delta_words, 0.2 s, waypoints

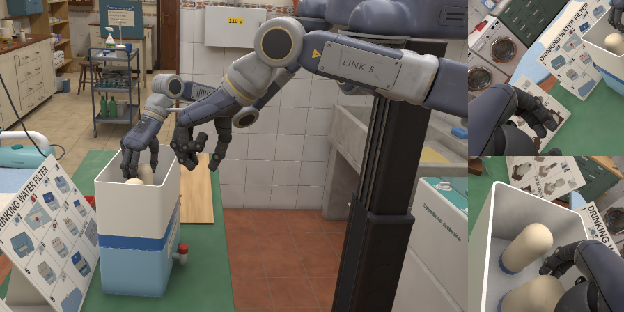R -211 455 995, 0 100 1, -53 1 -84, 54, tips 15 12 124, 24 81 126, 6 81 125, -10 41 65, -22 40 58. L -36 270 647, 0 100 1, 97 0 -25, 20, tips 15 -30 124, 24 -65 126, 6 -65 126, -10 -40 66, -21 -39 59. Base. Camera 740, 2 37 93, 100 -6 0

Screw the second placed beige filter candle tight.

R left 1 ccw 32 close 25t500512500i500488500m500488500r500499501l500500500 L near 1 tipaway 0 close 1t499500500i500500500m500500500l500500500 B500500500
